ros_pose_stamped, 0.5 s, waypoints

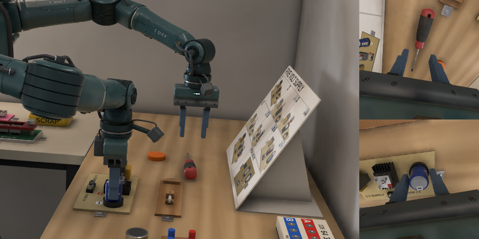R 402 -128 861, 0 0 -100, 1 -100 0, 44. L 590 131 921, 0 0 -100, -100 3 0, 44. Base. Camera 425 -1329 1346, 8 96 -26, 99 -7 7
right_pose: {position: {x: 0.4018, y: -0.1281, z: 0.8607}, orientation: {x: -1.000, y: -0.004, z: -0.001, w: 0.000}}
right_gripper: {position: 0.0436}
left_pose: {position: {x: 0.5898, y: 0.1308, z: 0.9206}, orientation: {x: 0.697, y: -0.717, z: -0.001, w: 0.002}}
left_gripper: {position: 0.0437}
base: {forward: 0.0000, left: 0.0000, turn_left: 0.000}

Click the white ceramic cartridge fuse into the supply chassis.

right_pose: {position: {x: 0.4068, y: -0.1276, z: 0.8967}, orientation: {x: -1.000, y: 0.017, z: -0.001, w: 0.001}}
left_pose: {position: {x: 0.5898, y: 0.1308, z: 0.9202}, orientation: {x: 0.696, y: -0.718, z: -0.001, w: 0.003}}
base: {forward: -0.0001, left: 0.0000, turn_left: 0.000}
